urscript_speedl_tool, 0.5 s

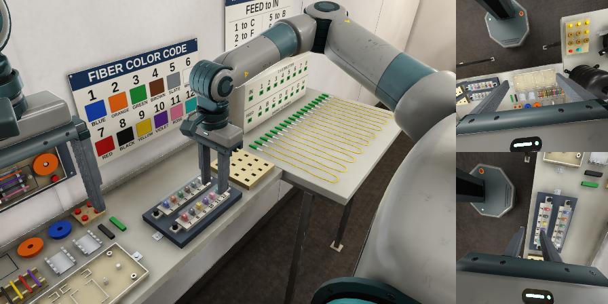R -32 493 588, -1 100 0, -77 -1 64, 42. L -230 310 277, 0 100 0, -65 0 -76, 128. Base. Camera 627, 0 56 83, 100 0 0

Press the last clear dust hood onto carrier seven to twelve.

speedl(in_tool([-0.001, -0.010, -0.007, 0.00, 0.00, 0.00]), a=5) # right
rq_move(171) # right
speedl(in_tool([0.000, 0.000, 0.000, 0.00, 0.00, 0.00]), a=5) # left
rq_move(0) # left
set_base([0.000, 0.000, 0.000])
